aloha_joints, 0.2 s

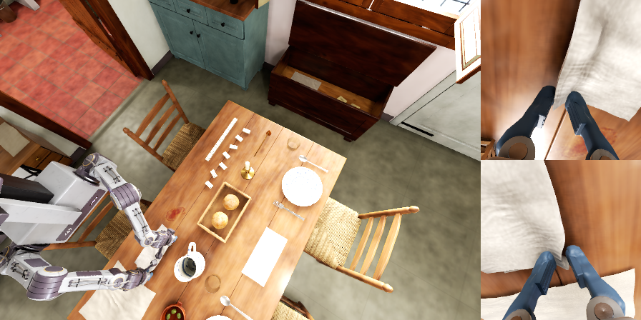R joints 117 -13 12 85 9 -32 -77, 432 -110 784, 0 -5 -100, 100 -1 0, 13. L joints 110 -3 33 81 37 -28 -94, 432 97 783, 0 5 -100, -100 0 0, 12. Torso joints 418. Base. Camera 776 336 1927, -21 27 -94, 85 52 -5
[1.924, -0.052, 0.578, 1.408, 0.654, -0.487, -1.638, 0.17, 2.042, -0.230, 0.214, 1.489, 0.161, -0.551, -1.348, 0.18, 0.418, 0.000, 0.000, 0.000]

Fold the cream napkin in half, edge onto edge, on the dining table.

[1.925, -0.055, 0.575, 1.400, 0.654, -0.496, -1.641, 0.45, 2.046, -0.232, 0.214, 1.484, 0.162, -0.558, -1.348, 0.45, 0.418, 0.000, 0.000, 0.000]
